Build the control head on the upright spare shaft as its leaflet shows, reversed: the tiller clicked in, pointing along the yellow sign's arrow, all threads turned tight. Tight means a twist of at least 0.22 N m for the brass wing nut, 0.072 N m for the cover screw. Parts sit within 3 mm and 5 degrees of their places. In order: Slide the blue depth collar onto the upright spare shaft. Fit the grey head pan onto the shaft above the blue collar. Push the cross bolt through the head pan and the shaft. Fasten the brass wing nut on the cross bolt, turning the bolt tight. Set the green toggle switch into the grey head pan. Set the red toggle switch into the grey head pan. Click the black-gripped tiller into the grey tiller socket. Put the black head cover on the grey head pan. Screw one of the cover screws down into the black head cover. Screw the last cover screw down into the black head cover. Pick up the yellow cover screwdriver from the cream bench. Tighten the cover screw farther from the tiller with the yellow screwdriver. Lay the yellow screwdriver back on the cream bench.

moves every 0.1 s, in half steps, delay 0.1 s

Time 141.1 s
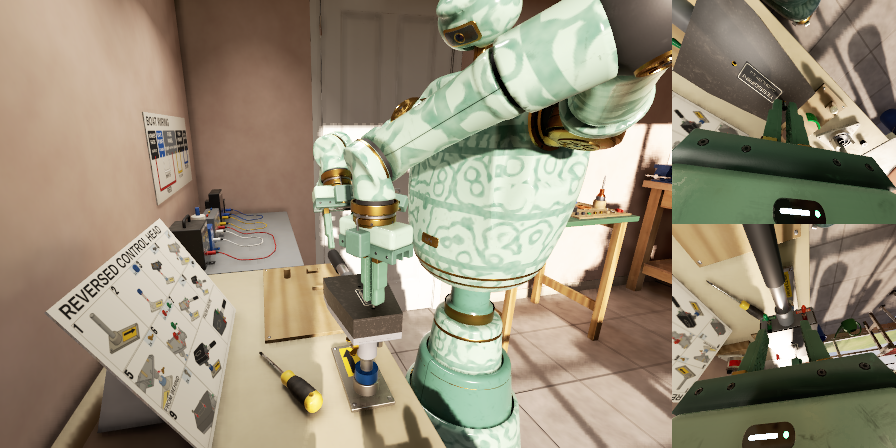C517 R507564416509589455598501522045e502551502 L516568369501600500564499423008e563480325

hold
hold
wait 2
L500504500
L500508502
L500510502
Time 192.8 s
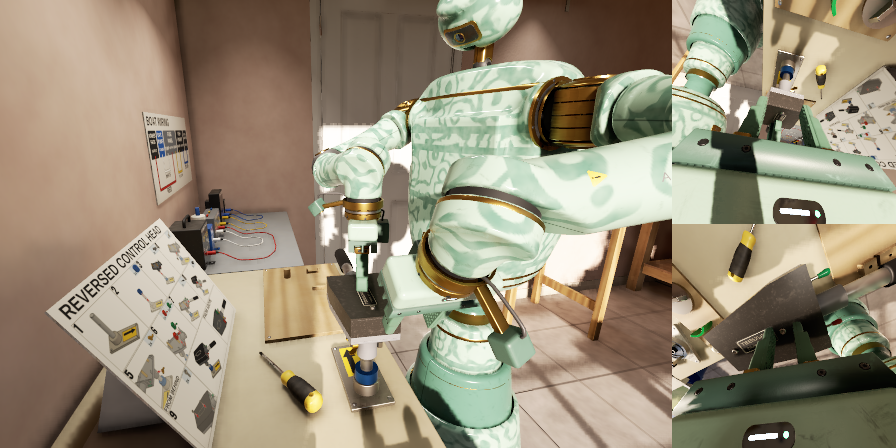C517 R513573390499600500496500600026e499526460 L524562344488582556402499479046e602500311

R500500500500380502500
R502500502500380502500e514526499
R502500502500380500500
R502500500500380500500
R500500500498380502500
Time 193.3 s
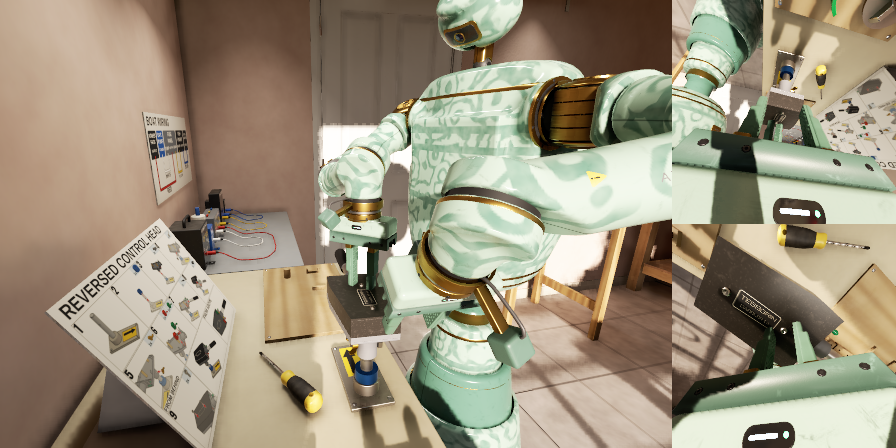C517 R513573390499600500409499540026e503532459 L524562344488582556402499479046e602500311

R500500500498380502500
R500502502500380502500e508510498
R500502500500380502500
R500502500500406500474
R502502502500454500500
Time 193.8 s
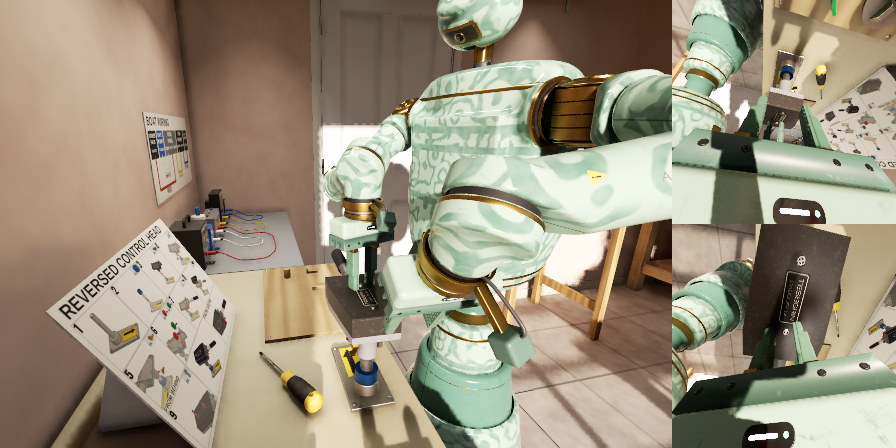C517 R513573390499600500424499435026e506536459 L524562344488582556402499479046e602500311

R502502502500488500500
hold
R502502504502528500500
R502502504502576498500
R502502504500610498500e486484505
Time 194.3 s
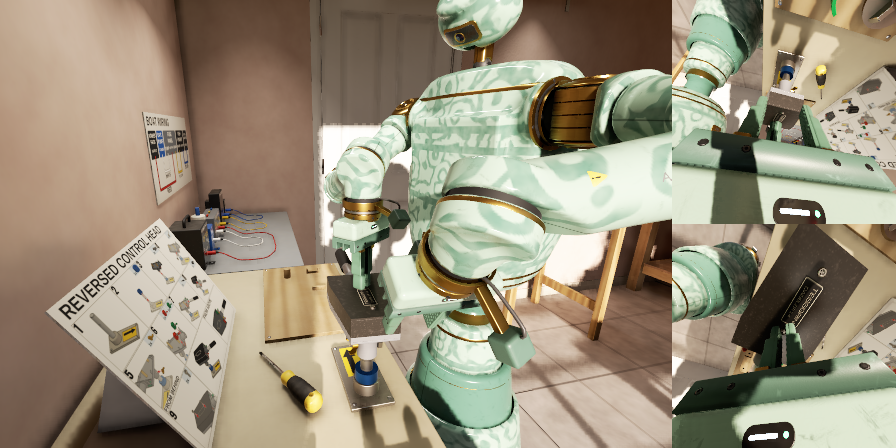C517 R513573389499600500433499425008e506536459 L524562344488582556402499479046e602500311

R502502504500620498500
R502502504502622498500
R502502504502624498500e486480501
R502502504502624498500
R502502504500622498500
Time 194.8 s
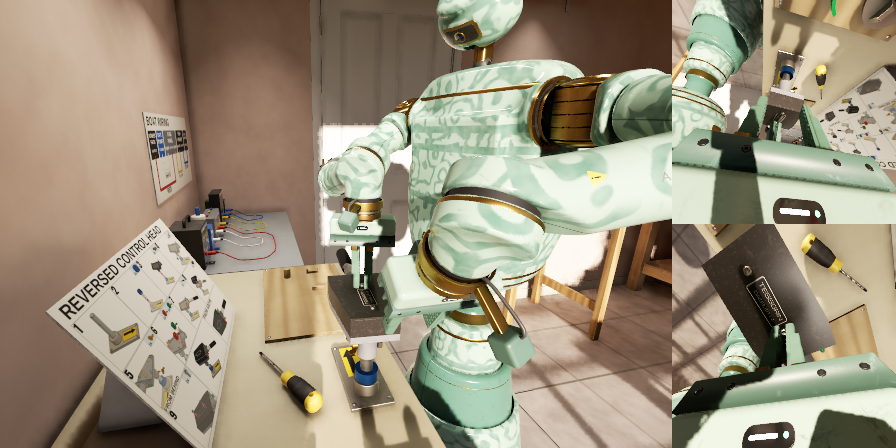C517 R513573389499600499402499522008e502531460 L524562344488582556402499479046e602500311

R502502504500622498500
R502502502500624498500e488482501
R502502502500624498500
R502502502500622498500
R500504502500624498500
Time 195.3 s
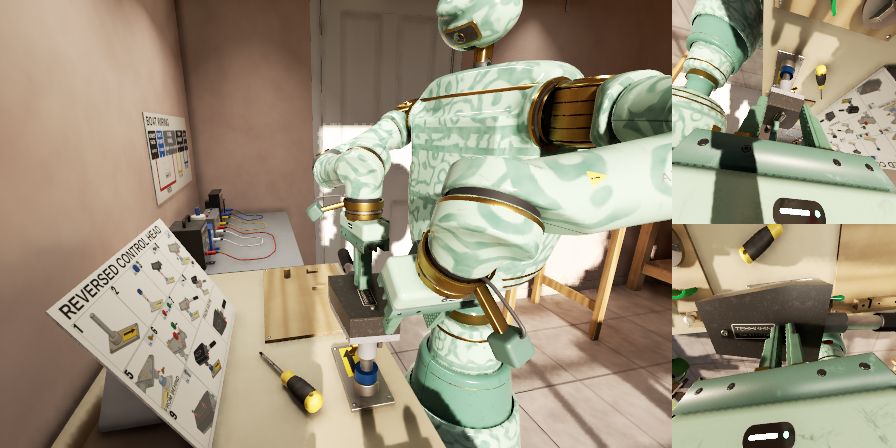C517 R513573389499600500477500597008e499525460 L524562344488582556402499479046e602500311

R500504502500624498500e492482502
R500504502500624498500
R500504502500622498500
R500504502500622498500
R500504502500624498500
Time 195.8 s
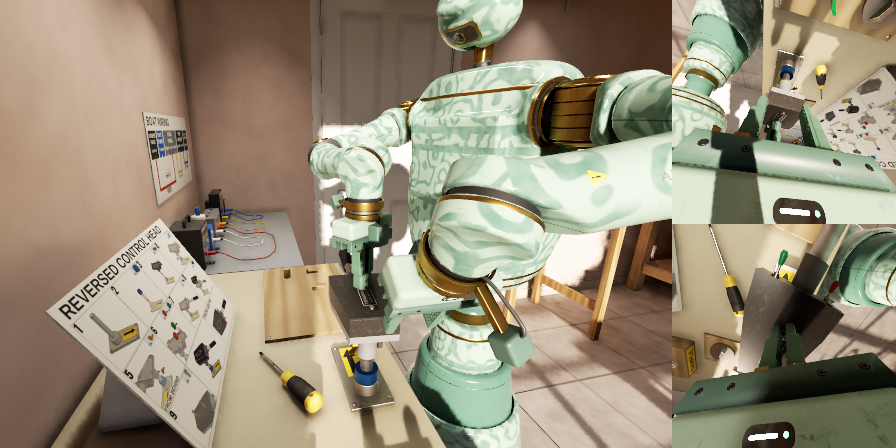C517 R513573390499600500578501563008e496519459 L524562344488582556402499479046e602500311

R500504502500624498500e494480500
R500504502500622498500
R500504500500622498500
R500504500500624498500
R500504500500622500500
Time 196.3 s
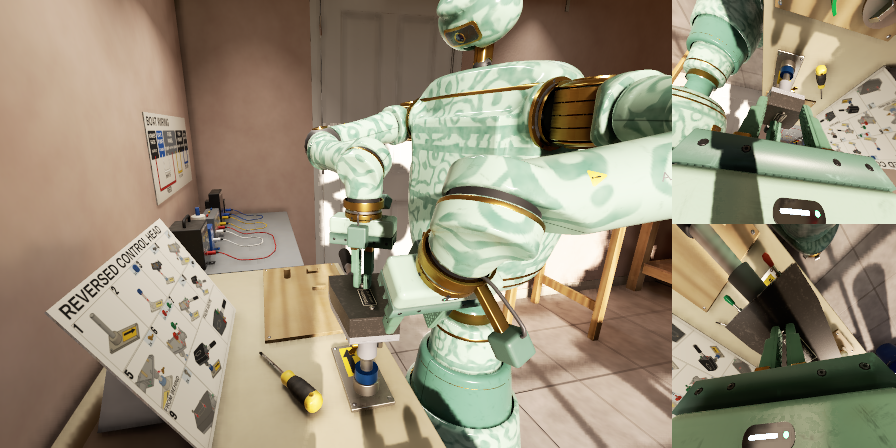C517 R513573390499600500590501457008e495511459 L524562344488582556402499479046e602500311

R500504502500622500500e498478498
R500504502500622498500
R500504502500622498500
R500504502500596500500
R500504502500548500500
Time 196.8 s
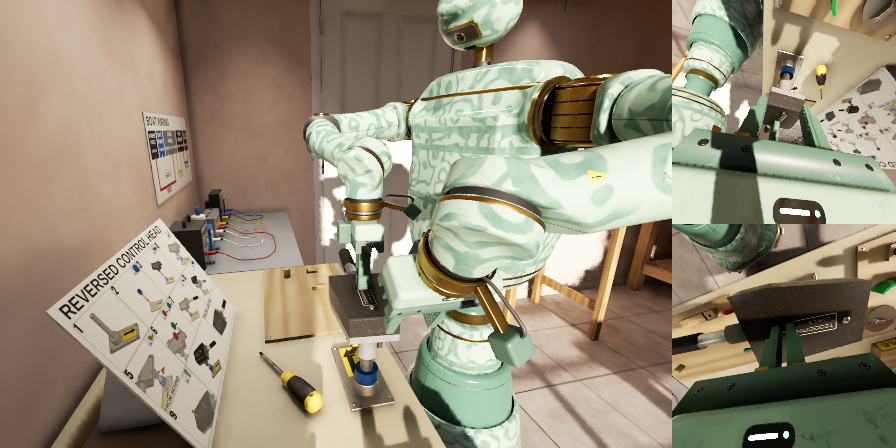C517 R513573390499600500501500400008e494504458 L524562344488582556402499479046e602500311

R500504502500516500500
R500504502500504500500
hold
R500504502500500500518
hold
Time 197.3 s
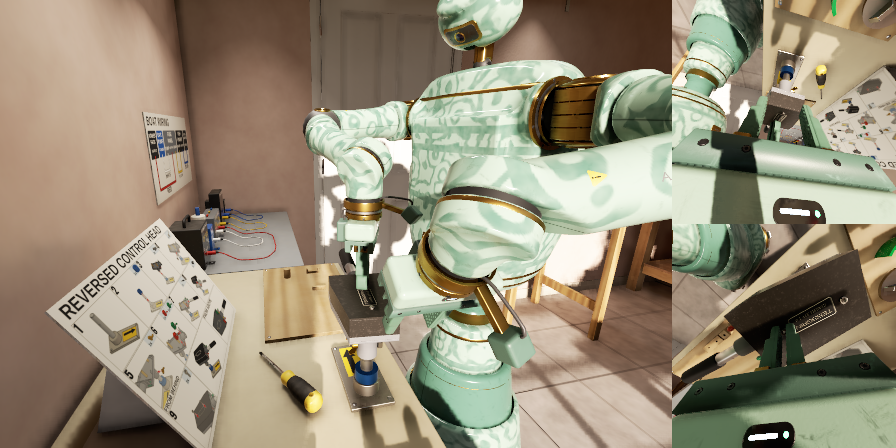C517 R513573390499600500480500402008e494502457 L524562344488582556402499479046e602500311

hold
hold
R500502504500476500500
R500500504500432500500
R500500502500400502500
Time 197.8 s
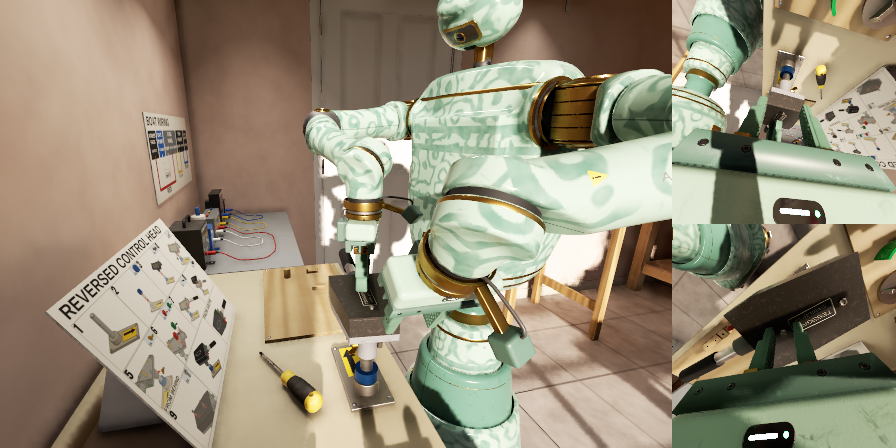C517 R513573390499600500487500401026e494503457 L524562344488582556402499479046e602500311

R500500502500388502500
R500500500500386502500
R498500500500388502500e504534504
R500500502500388502500
R500500502500386502500
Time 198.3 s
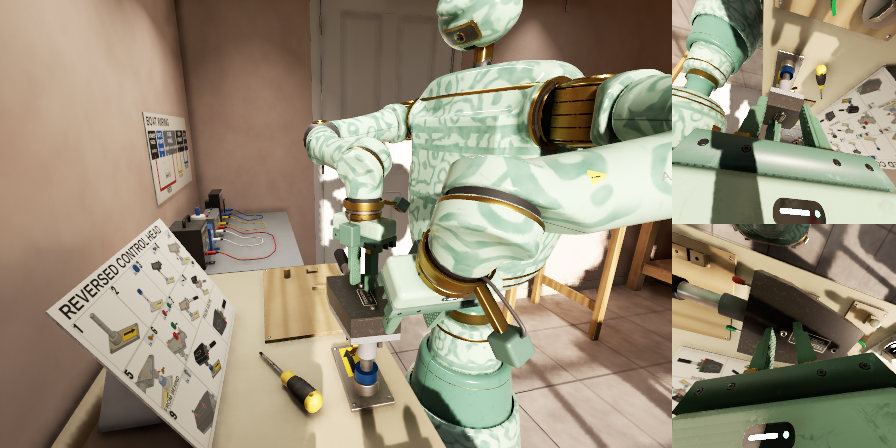C517 R513573390499600500576501435026e494510459 L524562344488582556402499479046e602500311

R502500500500386502500
R502500500500386502500
R500500502500388502500
R500500502500388502500
R500500502500386502500e508528502
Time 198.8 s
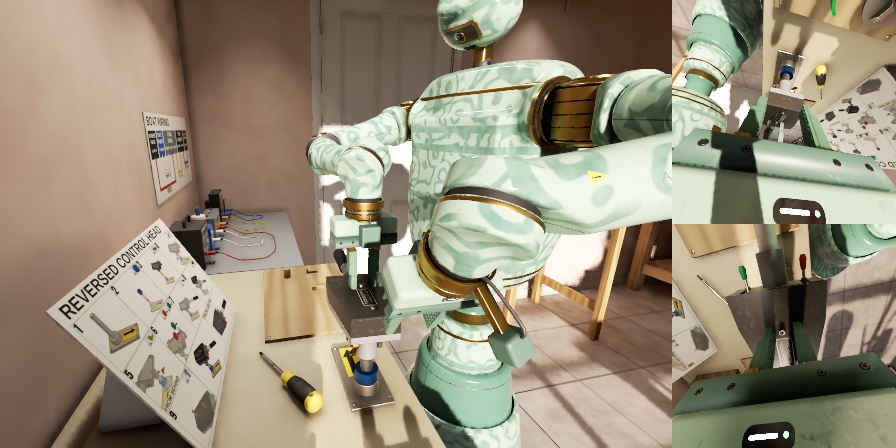C517 R513573390499600499594501534026e495517460 L524562344488582556402499479046e602500311

R500500500500386502500
R500500500500388502500
R502500500500388502500
R500500502500388502500e512526499
R500500502500388502500
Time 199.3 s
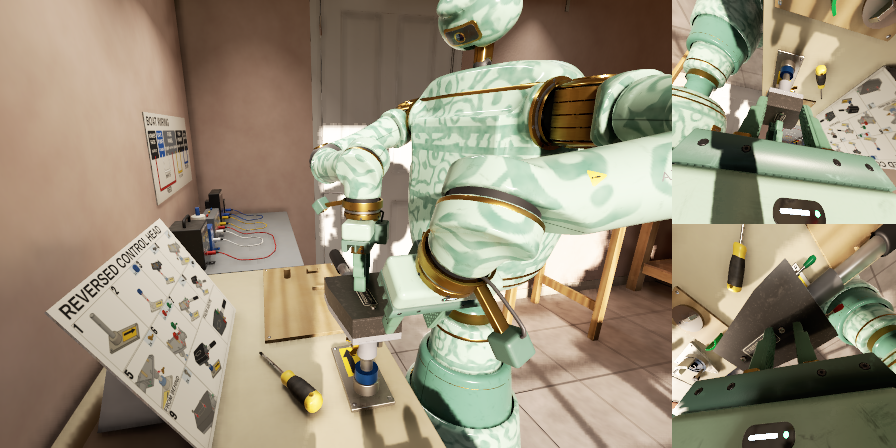C517 R513573390500600500517500599026e498523460 L524562344488582556402499479046e602500311

R500502500500386502500
R500502500500386502500
R502502500500412500474
R504502502500456500500
hold
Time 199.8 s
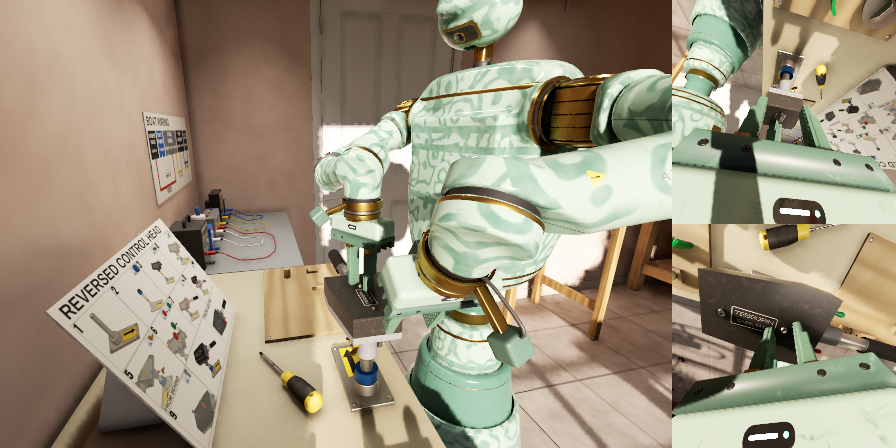C517 R513573390499600500427500569021e500528460 L524562344488582556402499479046e602500311

hold
R502502500500526498500
R502502500500572498500e496496500
R502502500500604498500
R502502500500614498500
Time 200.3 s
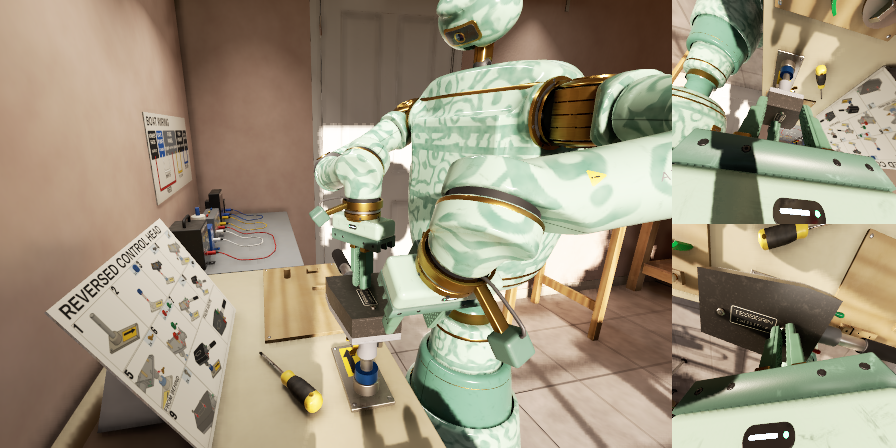C517 R513573390499600500440500580008e500528460 L524562344488582556402499479046e602500311

R500502500500616498500
R500502502500614498500
R500502502500616498500e492484502
R500502504500616498500
R500504504500616498500
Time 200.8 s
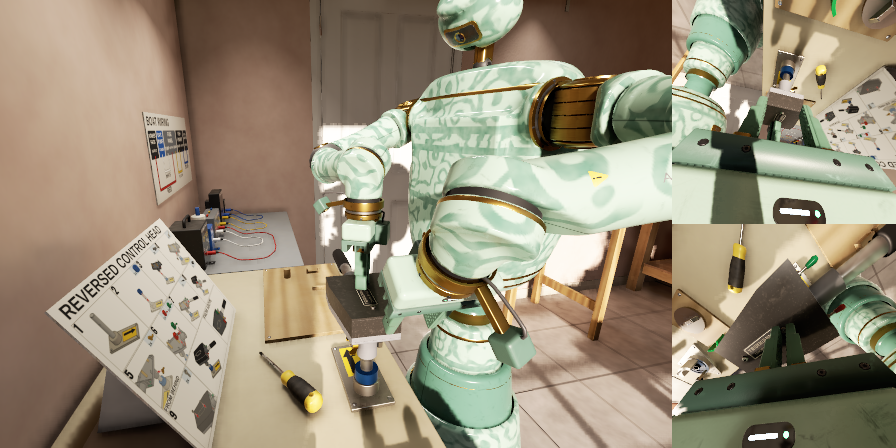C517 R513573389499600499540501592008e497522460 L524562344488582556402499479046e602500311

R502504506500614498500
R502504506500616498500
R502504506502616498500e496480500
R502504506502614496500
R504504506500614498500
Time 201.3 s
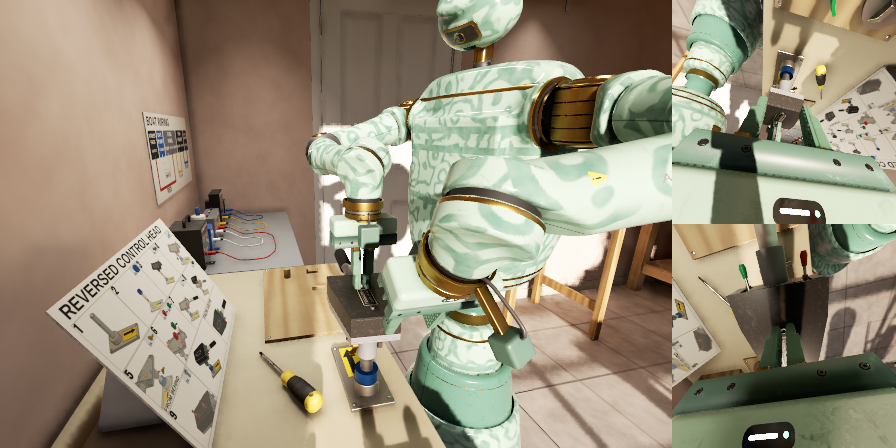C517 R513573389498600499599502511008e495516459 L524562344488582556402499479046e602500311

R502504504500616498500
R502504502500616498500
R500504502500616498500
R500504502500616498500e498480498
R500504502500616498500
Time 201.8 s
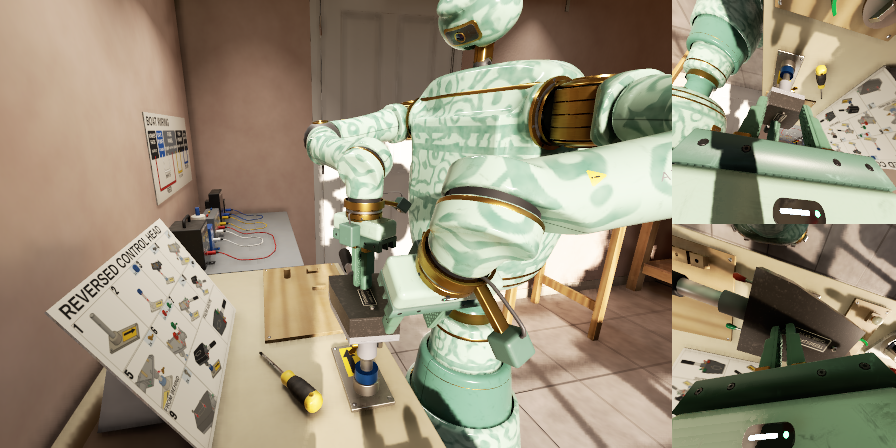C517 R513573390499600500559500419008e494508459 L524562344488582556402499479046e602500311

R500504502500616498500
R500504502500590498518
R502504502500544500500
R502504502500514500500
hold
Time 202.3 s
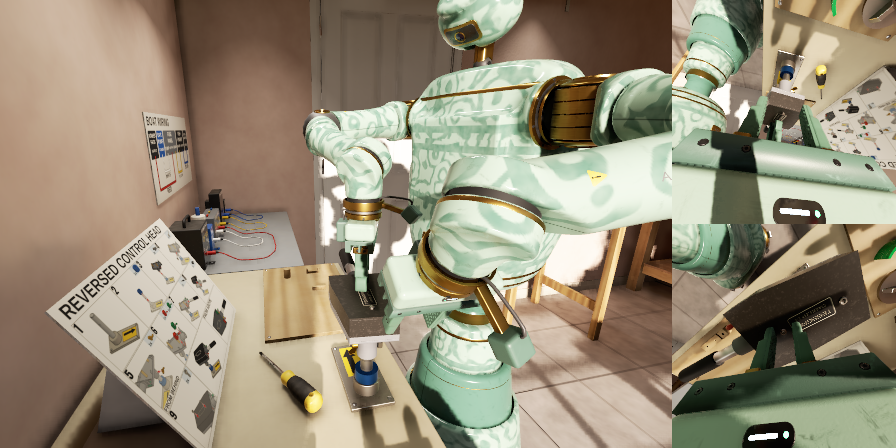C517 R513573389499600500481500402026e494503457 L524562344488582556402499479046e602500311

hold
hold
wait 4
R502486502500488500500 L482496497
R502470502498472500505 L464492496
R498472500494446500500 L449496515
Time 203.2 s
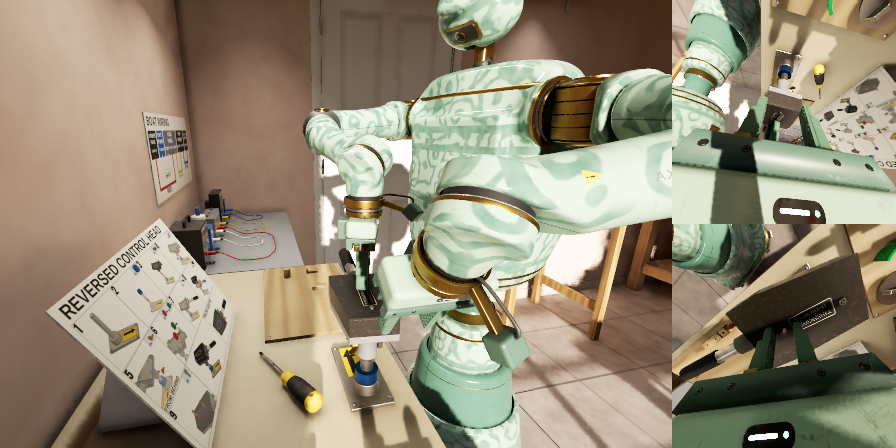C517 R513571390499600500486499401026e494502458 L522562343488582556402499479046e600500311

R498484500492422502504 L442504538496498498500
R498492500490410503500 L436512558485494489500
R498494502490408503504 L434516564473488482500
R500494502490408505500e493534520 L432526564463482476500e383472539
R500494500490408507505 L434534560454476471503
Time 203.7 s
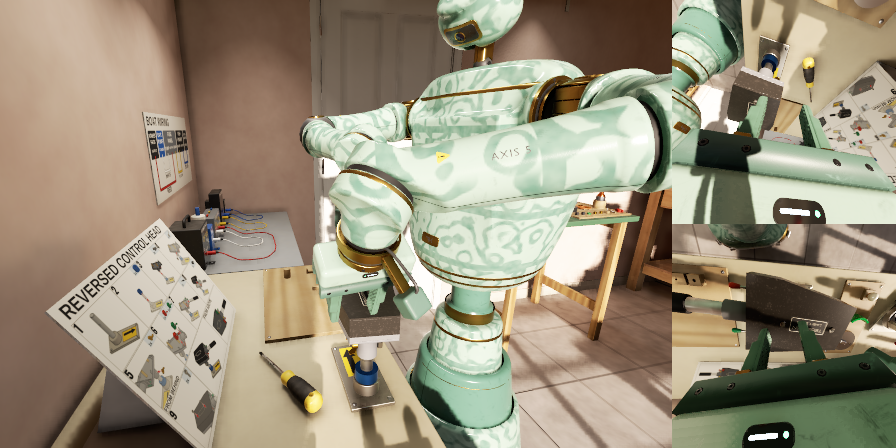C517 R513567390501600492557493418039e492506462 L505564356493590544404506473046e581500315

R498494500489408509500 L438542556448474473500
R498494502489410511500 L443550551445472475503
R498494502489410513500 L451564543445472479500
R500496502489412513500 L460578534445474481500
R498500502489428511500 L471590522453478487500
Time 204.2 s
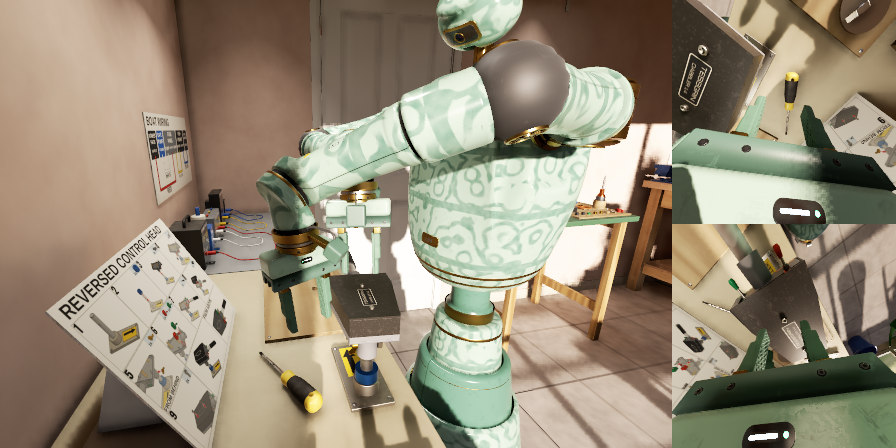C517 R512566390502599484599496490044e490513467 L490579369512599498416509446050e546494338

R498504504494450508500e501528514 L481594515462482492500
R500504502496474506500 L491594509476490497500e474582573
L498588506490496499500
R502500498500500500500 L502568500
L504546498
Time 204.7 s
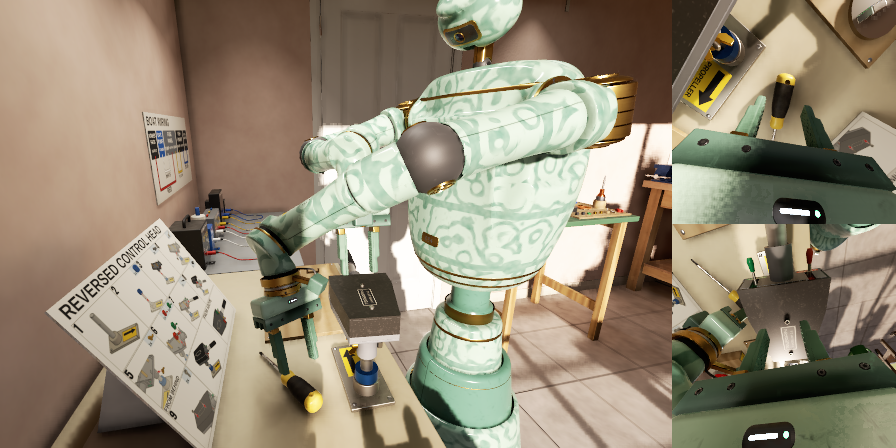C517 R512567390503598480598501522044e490519470 L485602372519595476423499436050e533512362

L502524498
hold
hold
hold
L502520500502498502500
L502540502
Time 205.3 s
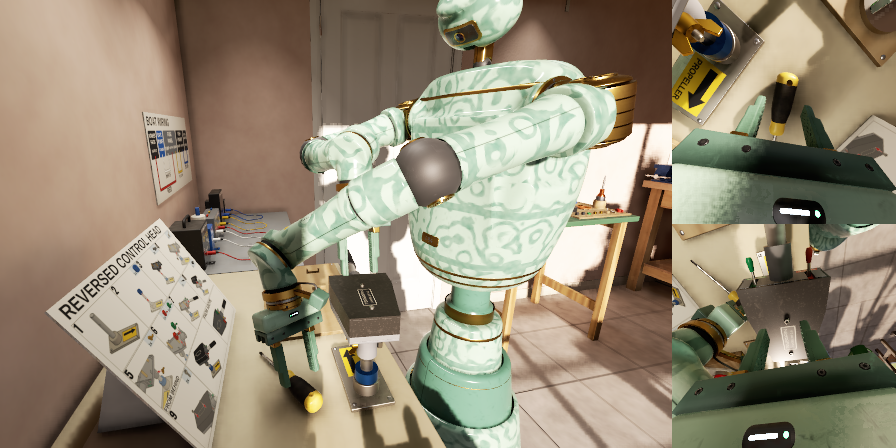C517 R512567390503598480598501522044e491518470 L485607372519595476423499436050e533517364

L502546502502500502500
L500538500
L500522500
hold
hold
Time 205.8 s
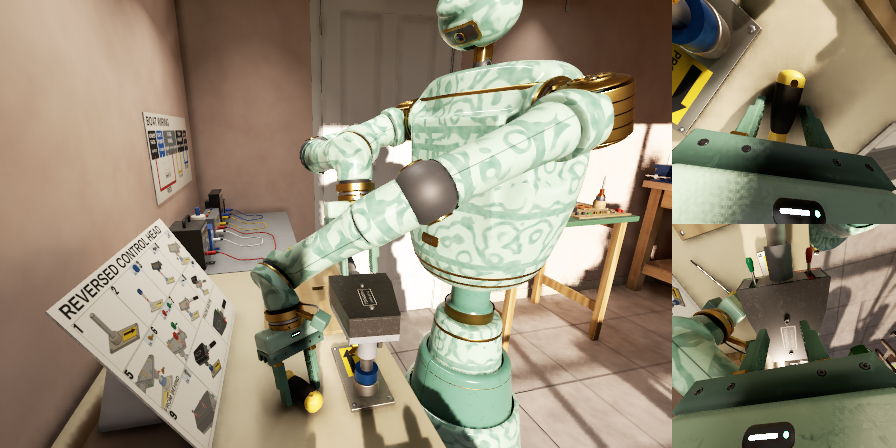C517 R512567390503598480598501522044e491518470 L485616372518596478424499435050e534525368

L502498500500500500460
L502498500500500500460
L500500500500500500460
L500500500500500500490
L500500500500500500490
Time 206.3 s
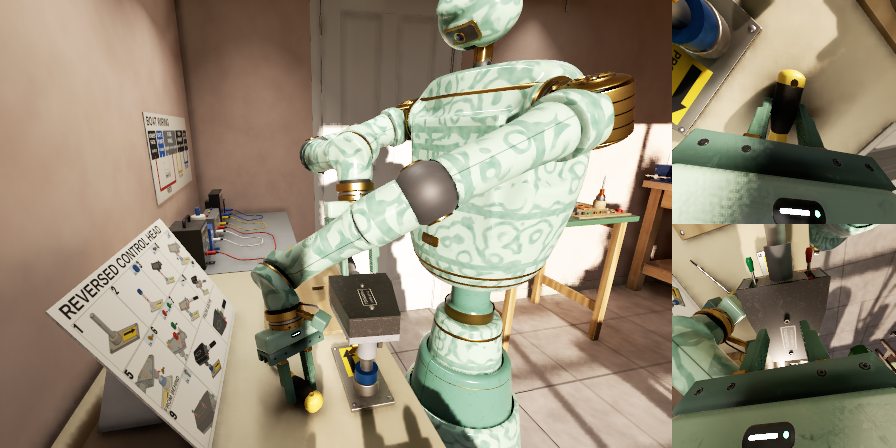C517 R512567390503598480598501522044e491518470 L485616372518596477424499435033e534525368

L500500500500500500490
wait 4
L501478488
L500454474
L500434464e499444450
L501424458e505436446
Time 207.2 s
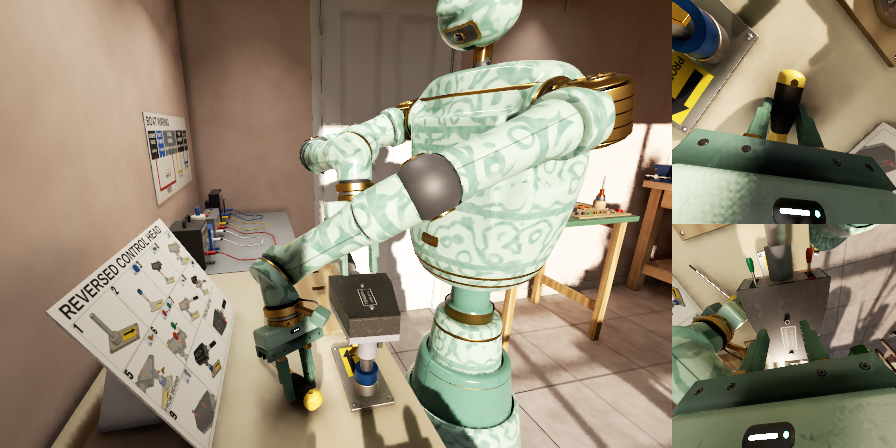C517 R512567390503598480598501522044e491518470 L485612370518596477424499436033e534521364

L503414454e509434444
L507410450500498502500e516430441
L505408446495496516500
L505410444488496531500
L501416446483498555500e568422412
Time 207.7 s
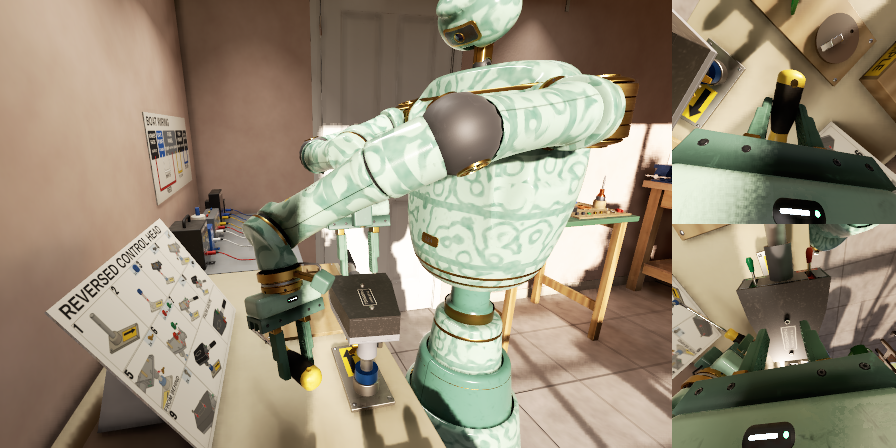C517 R512567390504598480598501522044e491519470 L486589357513596476424494435033e539502347

L497424454483502577500e592452401
L494430464489514587500e608484402
L494430472493530586500
L495426476491546578500
L501420476482556569500
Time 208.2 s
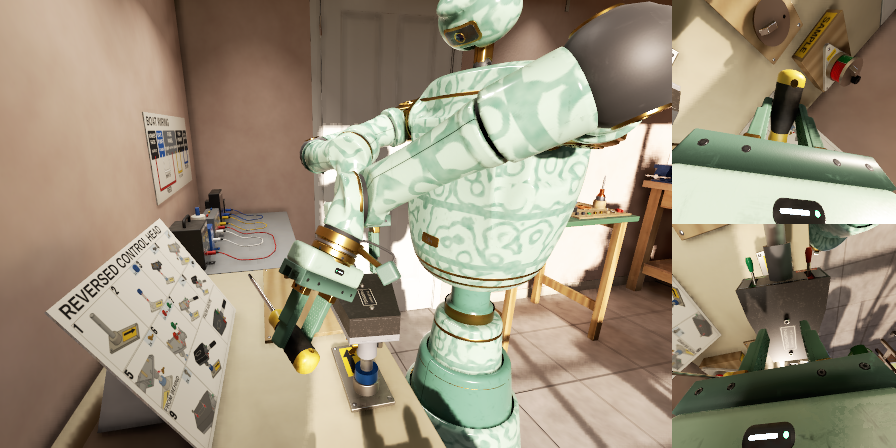C517 R512567390503598480598501522044e491519470 L485569345448579467443440444033e564491323

L511418479464560558500
L519422481451558551500
R500500502 L521428487439550548500e591520484
L522434493433542550500e573524492
L522438503434538556500e556528497
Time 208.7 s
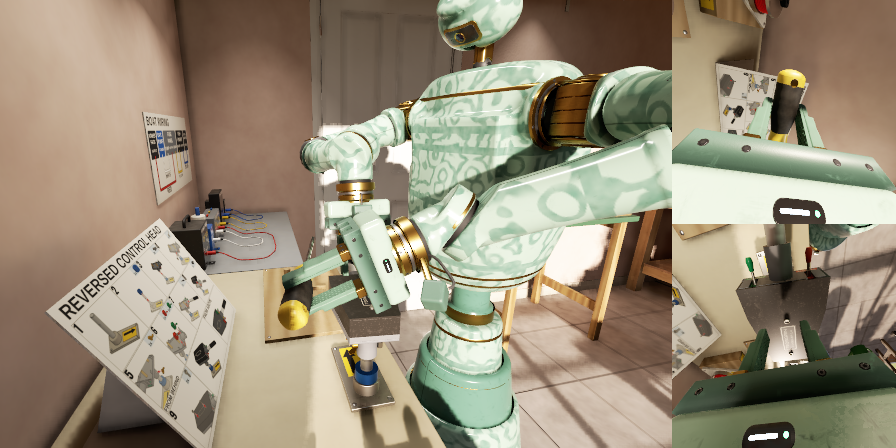C517 R512567390503598480598501522044e490519470 L488548339406532488468405498033e595498312

L525444510436536560500e538526500
L529454520440536560500e518522501
L528460526442538561500e498518502
L530466534444544563500e482512501
L534472540446550561500e466510502
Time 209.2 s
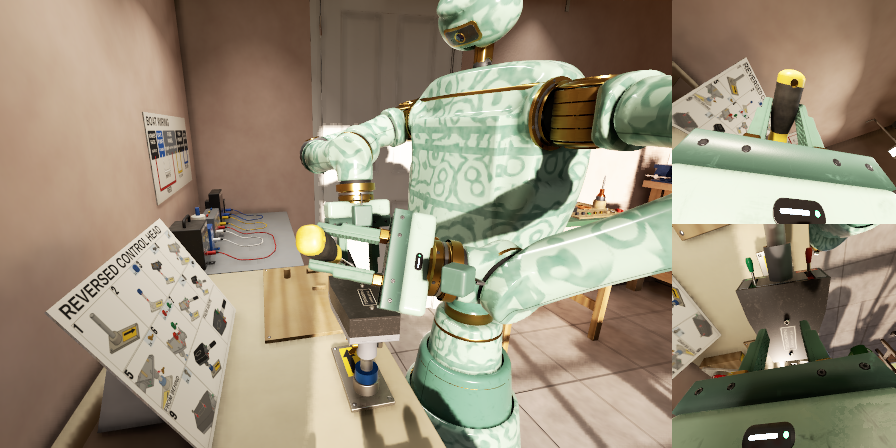C517 R512567390503598480598501522044e491519470 L495533343404479519528419552033e605504311

L537478544448556557500e456506503
L541482547451558553500e446500505
L545486551451562549500
L551490557451562545500
L552494567458554535500
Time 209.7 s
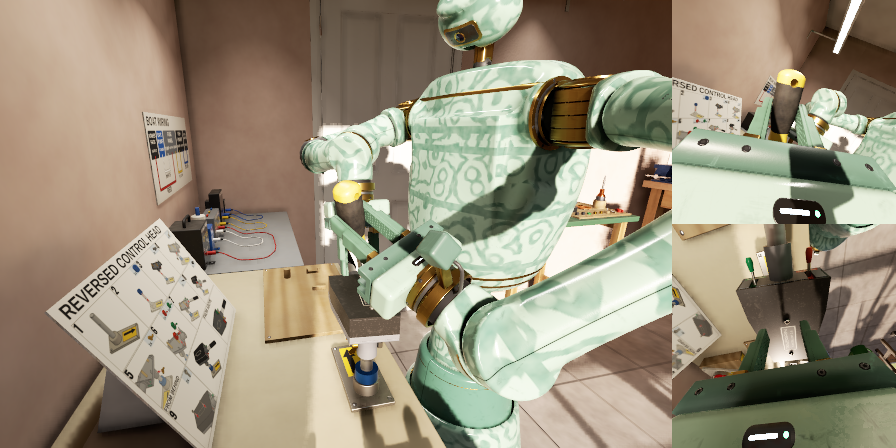C517 R512567390503598480598501522044e491519470 L506527355446461574584474548033e594504312

L550502573466542526500
L530512562481524515500
L509518543
L499514522
hold
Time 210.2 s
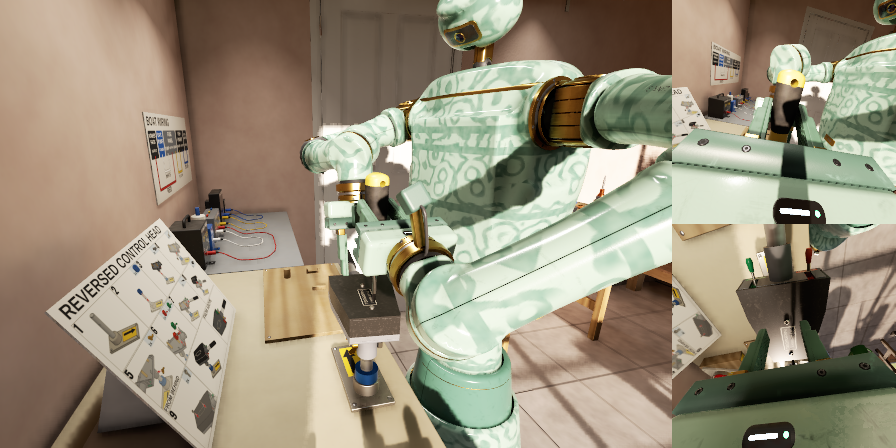C517 R512567390503598480598501522044e491519470 L516529370479475594597501522033e587502313

L500500500
hold
hold
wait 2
L500502504496494500500
L498506504492490500500
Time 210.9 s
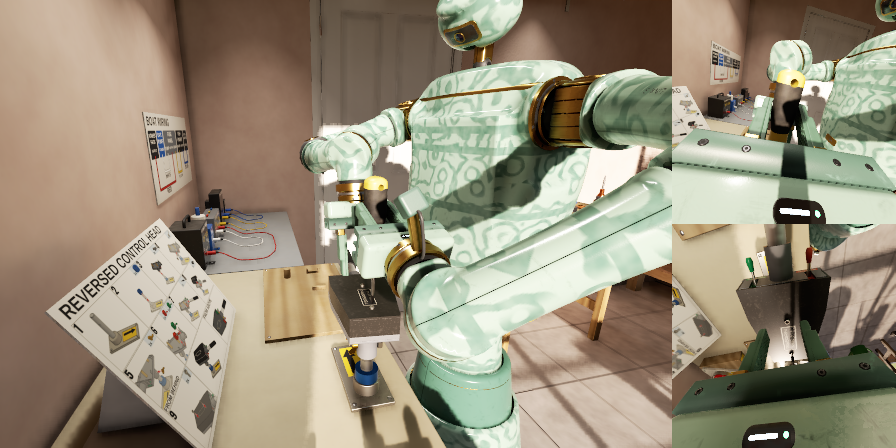C517 R512567390503598480598501522044e491519470 L515530371478475594597501523033e587502313

L498508502e516506497
L500510502
L502506500500512500500
L502502500500526500500
L502502502500532500500
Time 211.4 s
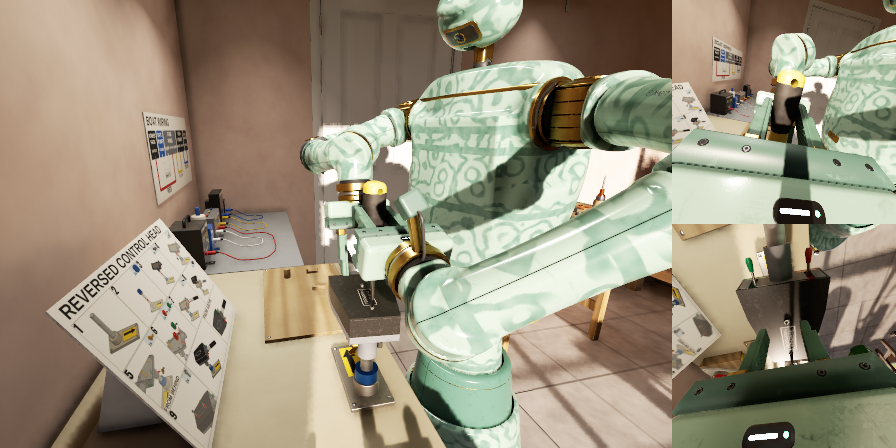C517 R512567390503598480598501522044e490519470 L515532372480478595598502521033e587503313

L504502502500532500500
L504502502500532502500
L504502502500534502500
L504502502500534502500
L504502502500534502500
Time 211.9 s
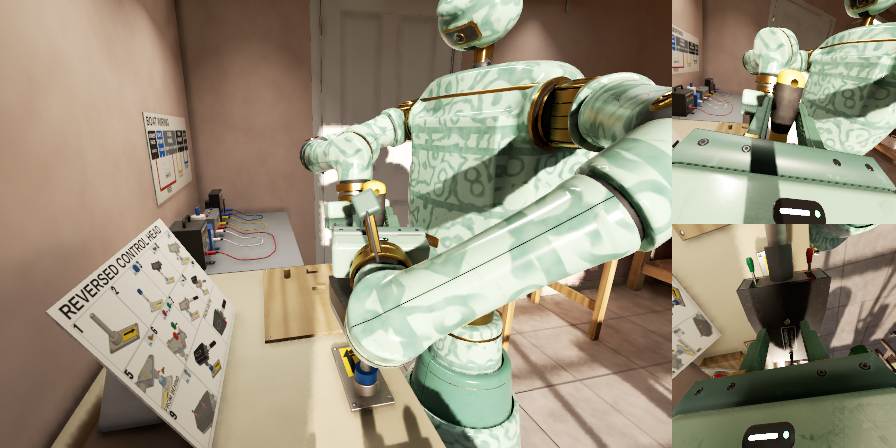C517 R512567390503598480598501522044e490519470 L516532372508478597600501492033e574505318

L504502500502534502500
L504502500502532502500
L504502502500520502500
hold
L502498502500496502500
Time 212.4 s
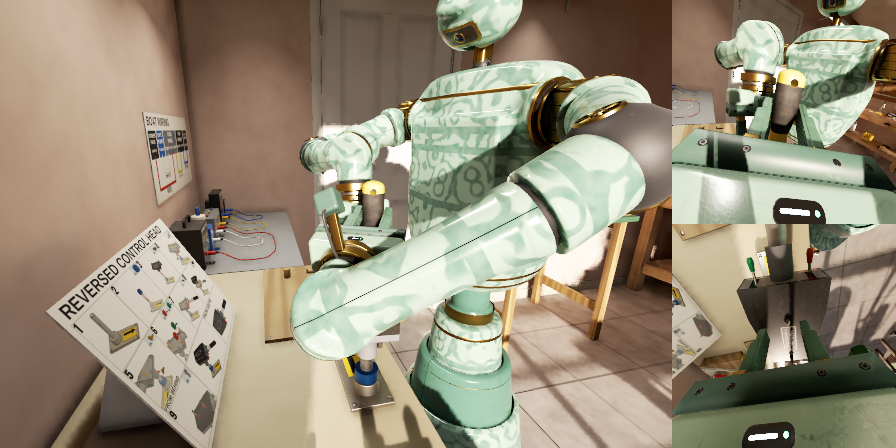C517 R512567390503598480598501522044e490519470 L516532371530478593595500470033e564509324

L500494502500488502500
L500484502500488502500
L502474502500492502500
L502472502500494500500
L500478500
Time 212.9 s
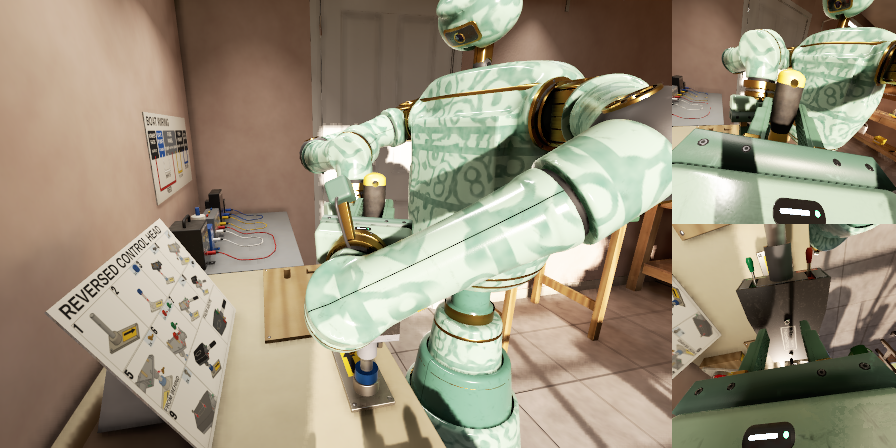C517 R512567390503598480598501522044e490519470 L516528372523479595597502477033e567506321

L500488500
hold
hold
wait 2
R496498528 L496494534502482500500
R489496555 L492492568502460500500
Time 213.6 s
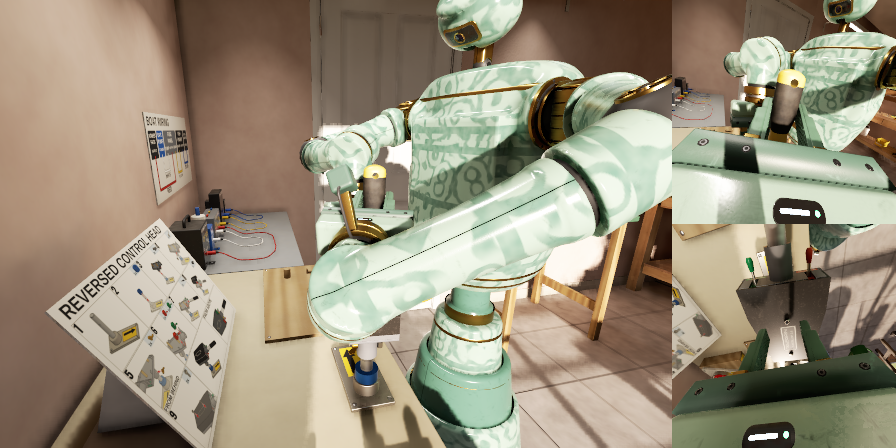C517 R512567390503598480598501522044e490519470 L516526372522479595598501478033e569504320

R488492571 L489496577500440500500e568476470
R487490573 L485504573498428500500
R490496562 L491516554496444500500
R491506544 L496526534496472500500
R495508524 L497522518498490500500
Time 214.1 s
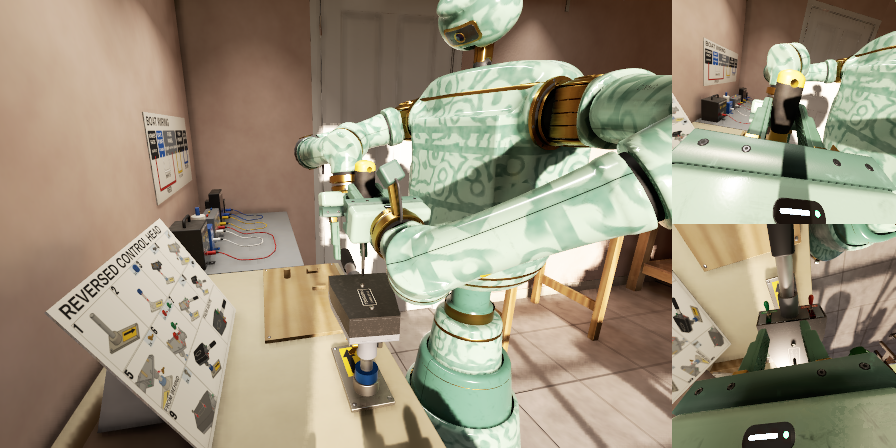C517 R509565406503598480598501521044e485518486 L513526389475477594597502526033e584501314

R497504510
L502500502
hold
hold
hold
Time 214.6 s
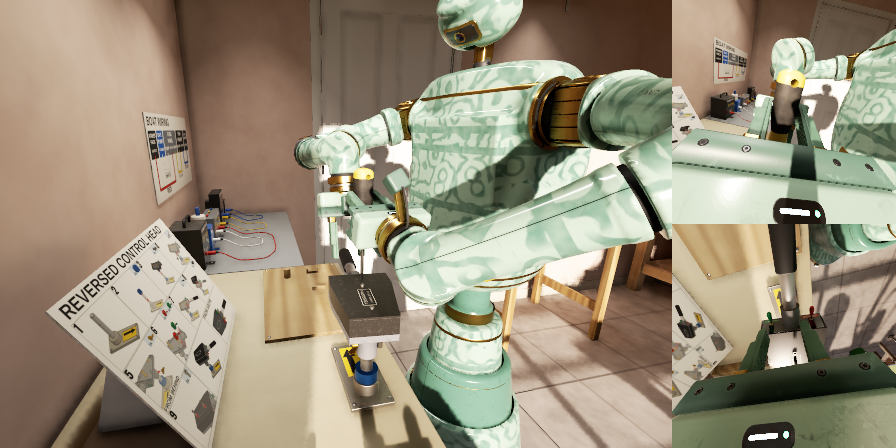C517 R508566410504598480598501522044e485518489 L513529392471478593595502530033e584503314

hold
hold
L502504500500496500500
L502512500500494500500
L502514500
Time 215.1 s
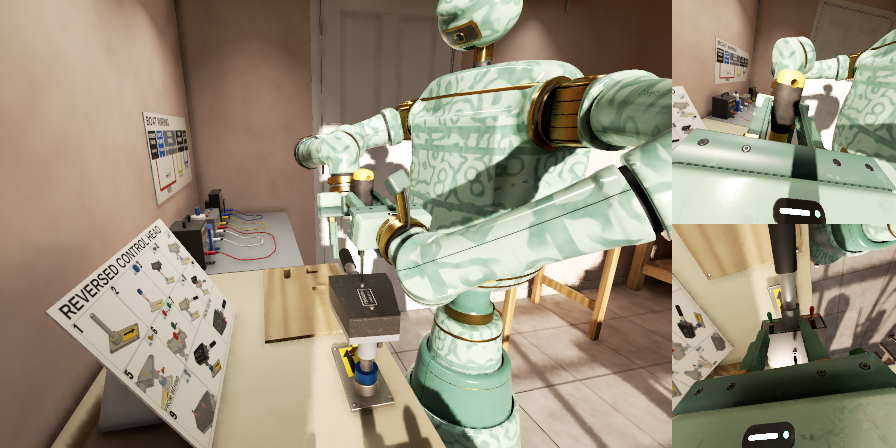C517 R508566410504598480598501522044e485518489 L513530392469478593595502532033e585503314

L502510500
L502506502500512500500
L502502502500526500500
L502502502498532500500
L502504502498532500500
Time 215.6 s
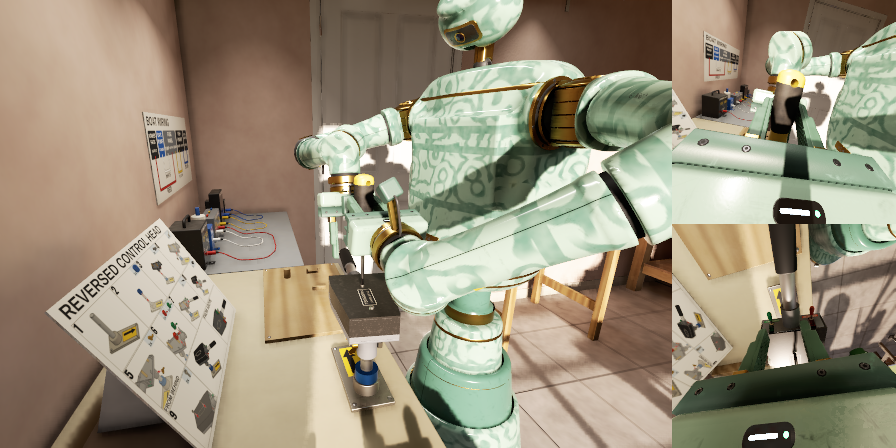C517 R508566410503598480598501522044e485518489 L513532392480478595598501521033e581504315

L504502500500532502500
L504502500500534502500
R500500500 L504504500500534502500
L504504502500534502500
L504504502500534502500
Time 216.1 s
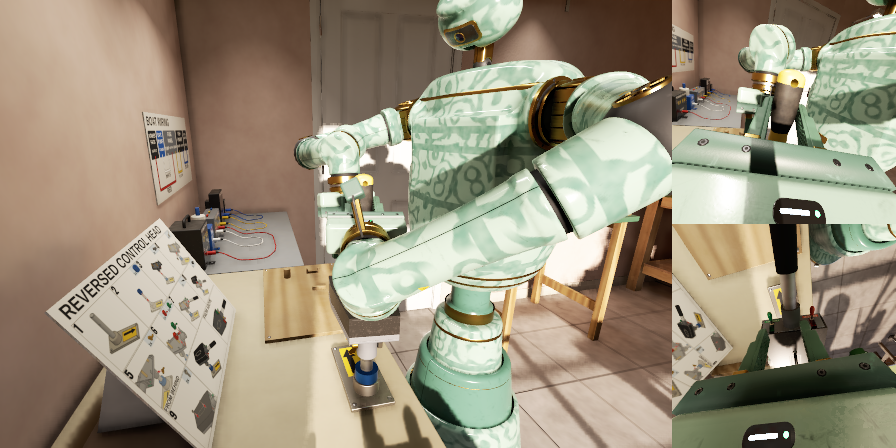C517 R508566410503598480598501522044e485518489 L514532391508479597600501492033e569505320

L504504500500532502500
L502504500500520502500
hold
L502500500500496504500
L500496502500488502500
